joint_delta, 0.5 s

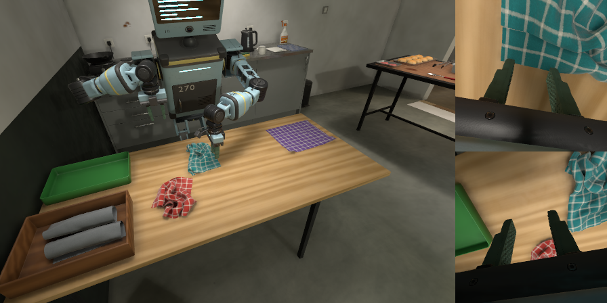R joints 113 56 -71 125 -78 105 -105, 388 -244 235, -4 1 -100, 9 100 0, 42. L joints 100 6 -86 75 -103 86 -22, 520 -27 55, -1 -5 -100, -100 1 1, 43. Torso joints 425. Base. Camera 1345 -248 681, -76 26 -59, 35 93 -4

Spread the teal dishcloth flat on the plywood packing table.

R524509473503507488451500 L495487496478495491493500 B500500500
